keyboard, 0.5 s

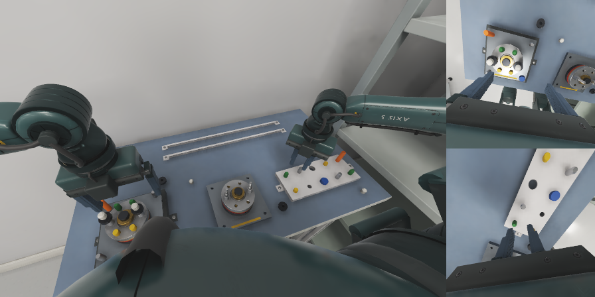R 236 436 333, 0 100 0, 83 0 -55, 28. L -198 340 171, 0 100 0, 95 -1 31, 107. Base. Camera 530, 0 74 67, 100 0 0

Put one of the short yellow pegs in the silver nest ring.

R> d99 f27 w41 q8
